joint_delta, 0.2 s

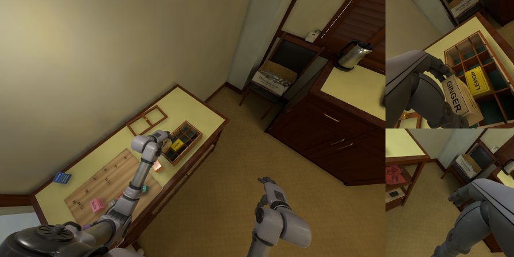R joints -18 0 137 0 -82 0, 350 -270 1103, 0 0 -100, 100 0 0, 96, tips 15 -12 123, 26 105 124, 5 106 125, -16 106 122, -40 102 103. L joints -6 8 111 12 -68 -8, 448 289 1021, 0 1 -100, -98 18 0, 75, tips 15 0 125, 24 -90 125, 5 -90 125, -12 -42 56, -28 -39 51. Torso joints 688. Base. Camera 221 22 1783, 44 16 -88, 34 -94 0

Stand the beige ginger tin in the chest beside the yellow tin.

R500502500503500502500t500500500 L545415463481474401485t501483500i499509500m500508499r500500500l500500500 B500500500
